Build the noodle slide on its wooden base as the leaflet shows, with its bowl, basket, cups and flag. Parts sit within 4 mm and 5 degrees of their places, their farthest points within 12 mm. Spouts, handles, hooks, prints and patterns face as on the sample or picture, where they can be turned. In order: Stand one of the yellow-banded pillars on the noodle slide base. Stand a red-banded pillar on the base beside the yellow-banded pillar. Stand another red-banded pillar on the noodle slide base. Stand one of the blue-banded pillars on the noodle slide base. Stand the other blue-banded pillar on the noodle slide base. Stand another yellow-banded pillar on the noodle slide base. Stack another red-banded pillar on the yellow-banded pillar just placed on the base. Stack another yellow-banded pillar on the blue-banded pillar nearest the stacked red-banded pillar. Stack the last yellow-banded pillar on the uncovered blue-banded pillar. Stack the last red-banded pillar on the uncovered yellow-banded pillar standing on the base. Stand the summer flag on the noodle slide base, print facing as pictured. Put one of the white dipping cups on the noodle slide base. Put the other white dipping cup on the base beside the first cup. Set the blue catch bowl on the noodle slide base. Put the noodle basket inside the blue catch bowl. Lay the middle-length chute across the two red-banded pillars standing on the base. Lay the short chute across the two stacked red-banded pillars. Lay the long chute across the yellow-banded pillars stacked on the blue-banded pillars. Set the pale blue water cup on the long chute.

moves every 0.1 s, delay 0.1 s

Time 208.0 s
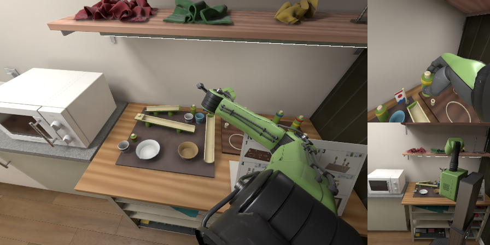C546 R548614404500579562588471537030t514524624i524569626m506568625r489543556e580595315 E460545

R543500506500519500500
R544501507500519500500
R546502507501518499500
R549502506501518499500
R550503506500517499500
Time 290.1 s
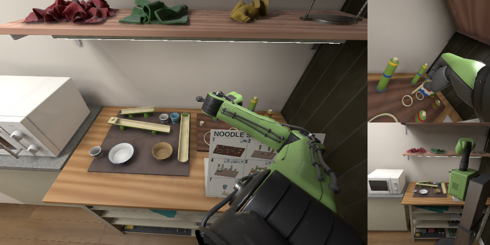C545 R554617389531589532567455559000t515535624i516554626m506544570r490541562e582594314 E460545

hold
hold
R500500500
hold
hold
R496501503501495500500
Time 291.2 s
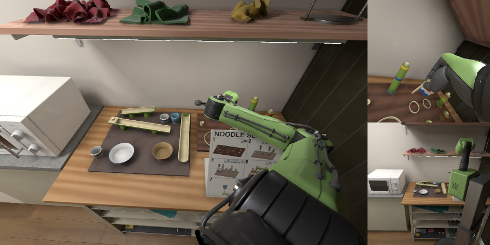C546 R549618394525587542552451570000t515535624i516554626m506544570r490541562e585591313 E460545

R485499512503482498500
R485499512503482498500
R486499512503483499500
R486500512502483499500
R486500512501482499500
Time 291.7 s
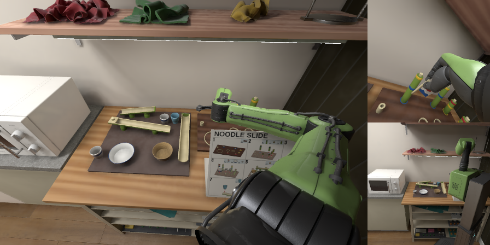C546 R540617401510584554523445581000t515535624i516554626m506544570r490541562e591576315 E460545

R485500511500482499500
R484501512498482499500e494456514
R484502512497482499500
R484501513495483499500
R485500513494483499500
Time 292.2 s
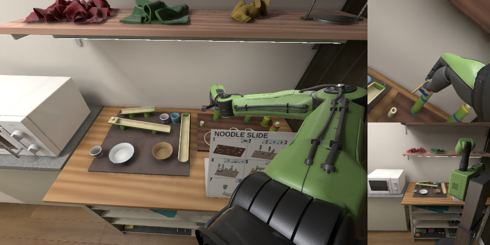C546 R531618408494586551493449586000t515535624i516554626m506544570r490541562e587555321 E460545

R485500512493484499500
R486500511491485498500
R487501510490486497500
R489504509489487496500
R494510507487489496500
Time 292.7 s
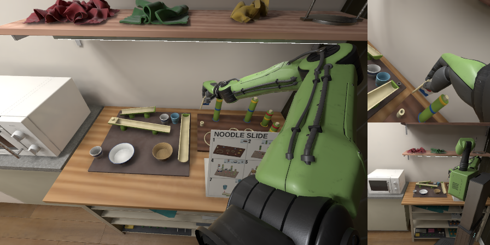C546 R524619413487593535469463587000t515535624i516554626m506544570r490541562e578541328 E460545

R499515505486492496500
R505520503486497496500
R509523502488501496500
R506522500493505497500
R502519499497506498500
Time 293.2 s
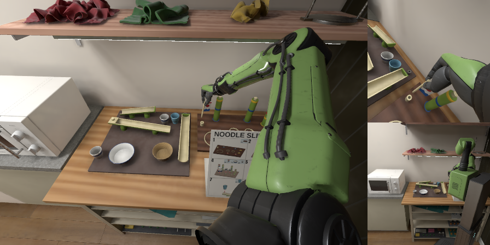C546 R526630414493599510462488592000t515535624i516554626m506544570r490541562e560537336 E460545

R500511499499504499500
hold
hold
hold
R500502502498500500500
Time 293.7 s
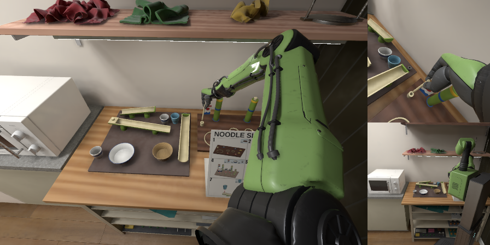C546 R526633414494599509465489593000t515535624i516554626m506544570r490541562e558538337 E460545

R500503503497500500500
R500503503496500500500
R500503502496501499500
R500504501498502499500
R499506500500503499500
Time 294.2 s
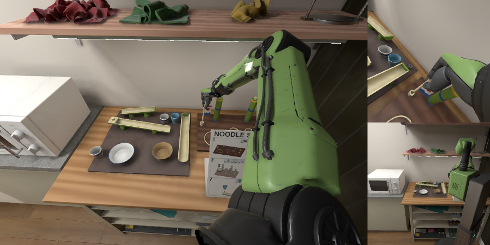C546 R526635414495600503467495594000t515535624i516554626m506544570r490541562e553539339 E460545

R499507500500503500500
R500507500500503500500
R500509500500503499500
R499510499501503499500
R499509499501503500500
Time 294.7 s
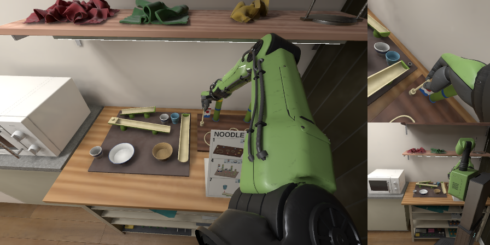C546 R526639414497600504473495596000t515535624i516554626m506544570r490541562e550541340 E460545

R499508500500503500500
R499505500500502500500
R500502500
hold
R500500500
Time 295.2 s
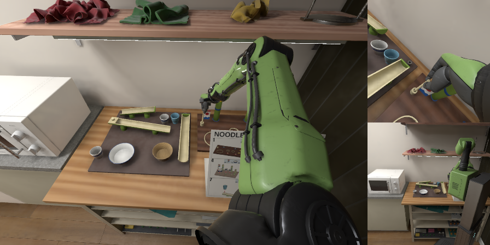C546 R526642414497600504476495597000t515535624i516554626m506544570r490541562e548542341 E460545

hold
R500501499
hold
R502501499
R502501500500500500500
hold
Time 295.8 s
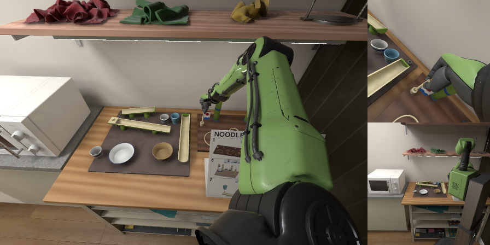C546 R527642414497600504476495597000t515535624i516554626m506544570r490541562e548542341 E460545

R500500500
hold
hold
Rt500502500i500499500
Rt499500500i500499500
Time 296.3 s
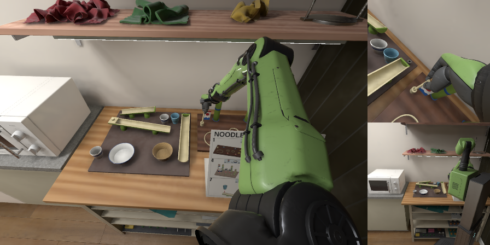C546 R527642414498600504476496597000t515535624i516554626m506544570r490541562e548542341 E460545

Rt500498500i500501500
Rt500497500i500503500
Rt501497500i500504500
Ri499504500
Rt500501500i499504500m500500502r500500502
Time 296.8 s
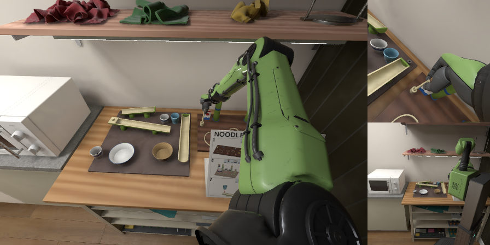C546 R527642414498600504476496597003t515532625i516557626m506544570r490541562e548542341 E460545

R500500500r500499503
Rm500500502
Rm500500502
R501500500r500500501
R502500499
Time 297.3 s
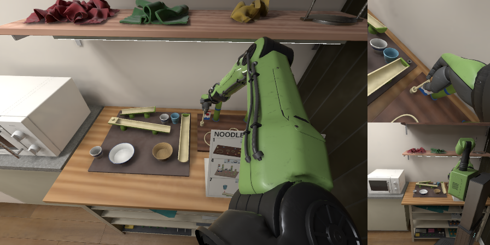C546 R527642414498600504476496597004t515533625i515560626m507544573r490540565e549542341 E460545

R502500499m500500501
hold
hold
hold
R500497500500498500500
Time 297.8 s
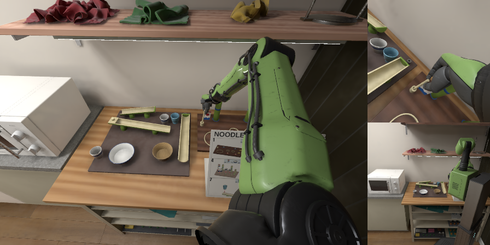C546 R528643414498600504476496597004t515533625i515561626m507544574r490540566e549542341 E460545

R500493500500496500500
R500489500500495500500
R499488500500493500500
R496486498501491500500
R491485495501489500500
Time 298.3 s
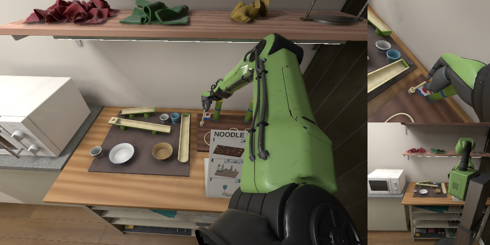C546 R527638414498600504467496594004t515533625i515561626m507544574r490540566e552540340 E460545

R484485487503487500500
R478486480506485500500
R477486474510486501500
R480485471513489503500
R483485471516494505500
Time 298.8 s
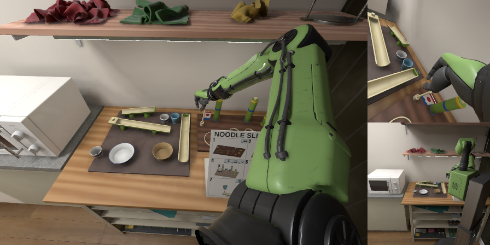C546 R517629403495598518444482581004t515533625i515561626m507544574r490540566e566536333 E460545

R487484472517499505500
R489484474516503505500
R490485477515505505500
R491488479513508505500
R492490482510510506500
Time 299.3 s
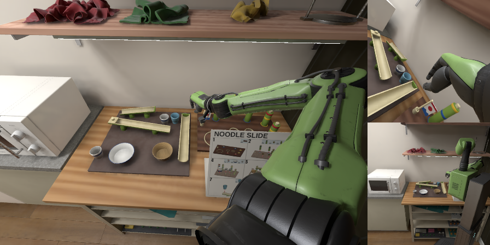C545 R511620392488589544450456575004t515533625i515561626m507544574r490540566e586551323 E460545

R492494485507511506500
R490498487504511505500
R487501489501512504500
R483503492498512503500
R478506494494510501500
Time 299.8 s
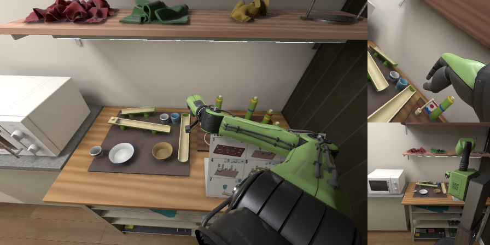C546 R505618384491584553472446580004t515533625i515561626m507544574r490540566e587592310 E460545

R475507495491508499500
R472508495488505496500
R469509496486501494500
R466509496486497492500
R465508496486493491500
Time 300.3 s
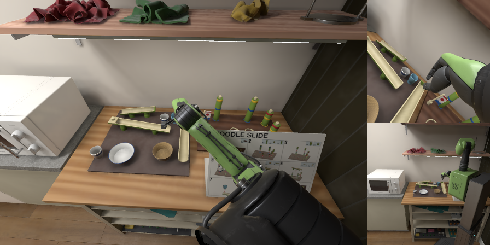C546 R489623380502594533475468592004t515533625i515561626m507544574r490540566e546625307 E460545

R464508496487490491500
R463507497489487491500
R462506496491485492500
R461505496493484493500
R460504496495483494500
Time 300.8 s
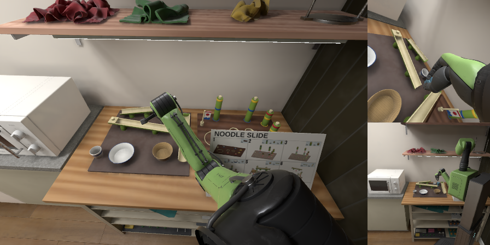C546 R468627377513598516450492586004t515533625i515561626m507544574r490540566e518625309 E460545

R459504495497483495500
R458504495499482496500
R456504495500482497500
R455504494501482498500
R453504493503482498500
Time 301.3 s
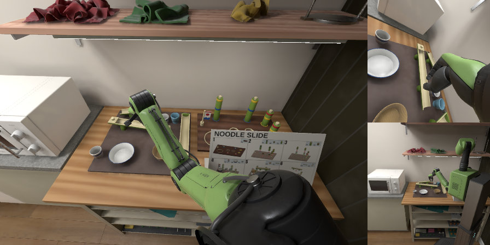C546 R448629375515597518426499567004t515533625i515561626m507544574r490540566e502621307 E460545

R451506492503481499500
R449509492504482499500
R449512491504483499500
R450517491504484500500
R454524492503487500500
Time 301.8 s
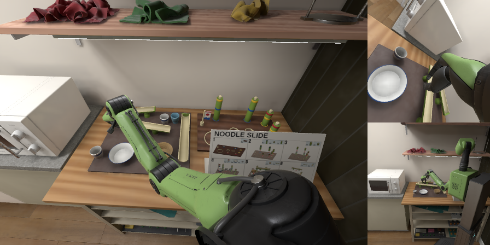C546 R421634371510595528407498538004t515533625i515561626m507544574r490540566e486616303 E460545

R460530493502489499500
R471531496502492499500
R482528498502496500500
R492517499501498500500
hold
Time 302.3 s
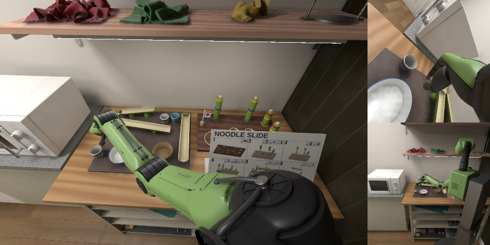C546 R404649369507594533403499523004t515533625i515561626m507544574r490540566e478610301 E460545

hold
hold
B500500501
B500500511
B500500526
R499500499 B500500536
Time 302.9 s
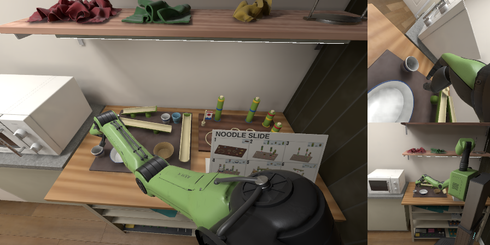C546 R404649369507594533403499523004t515533625i515561626m507544574r490540566e478610301 E460545

B500500533
B500500518
R502500502
hold
hold
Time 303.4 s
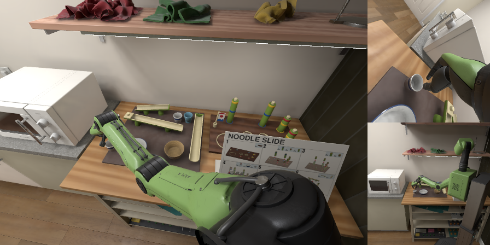C546 R404649369507594533403499523004t515533625i515561626m507544574r490540566e478610301 E460545

hold
hold
hold
hold
Rt500499500i500501500
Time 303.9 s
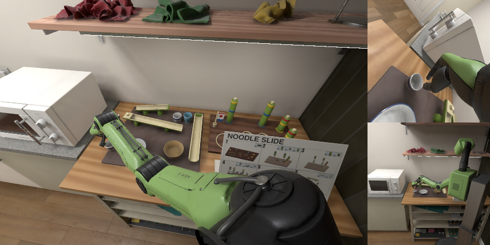C546 R404649369507594533403499523004t515533625i515561626m507544574r490540566e478610301 E460545

Rt500492501i500510502m499500507
Rt499477502i500525502m498510530
Rt500463500i506536500m498536546
Rt500463497i507533497m499556541
Rt501475496i506522496m501546522
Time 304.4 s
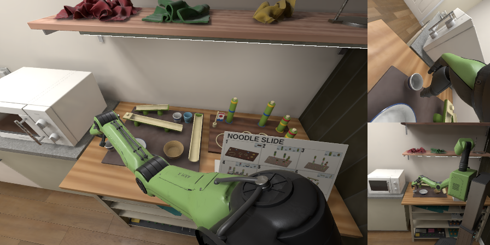C546 R404649369507594534403499523056t515506627i518591628m504563614r490540566e478610301 E460545

Ri504510497m502529504
Ri502504499m502514500
hold
hold
hold
